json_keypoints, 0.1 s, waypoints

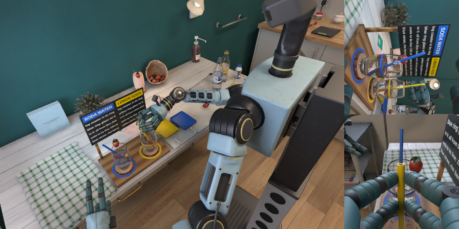R 457 271 198, 10 96 -27, 100 -10 0, 3, tips 18 -10 131, 19 9 131, -19 9 131, -19 -10 131. L 339 568 166, 86 -51 -7, 3 -8 100, 112, tips 19 66 131, 19 -66 131, -19 -66 131, -19 66 131. Base. Camera -102 639 823, 54 -54 -65, -73 -68 -4
{"right": {"points": [445.8, 155.9, 230.4, 446.0, 272.0, 197.7, 468.8, 269.7, 197.8], "thumb": [18.4, -9.9, 130.8], "index": [18.6, 9.3, 131.3], "middle": [-18.6, 9.1, 130.9], "ring": [-18.6, -10.3, 130.9]}, "left": {"points": [236.0, 629.3, 173.7, 341.2, 563.2, 231.2, 336.9, 573.5, 99.9], "thumb": [18.6, 66.1, 131.1], "index": [18.6, -66.1, 131.0], "middle": [-18.6, -66.1, 131.0], "ring": [-18.6, 66.1, 131.0]}, "base": [0.0, 0.0, 0.000]}

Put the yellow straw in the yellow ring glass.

{"right": {"points": [445.8, 156.6, 230.7, 447.4, 272.5, 198.0, 467.3, 270.5, 198.1], "thumb": [18.4, -4.9, 128.8], "index": [18.6, 0.3, 127.3], "middle": [-18.6, 1.1, 127.9], "ring": [-18.6, -2.3, 127.9]}, "left": {"points": [236.0, 629.6, 173.6, 341.2, 563.4, 230.9, 336.9, 573.9, 99.7]}, "base": [0.1, -0.2, 0.000]}
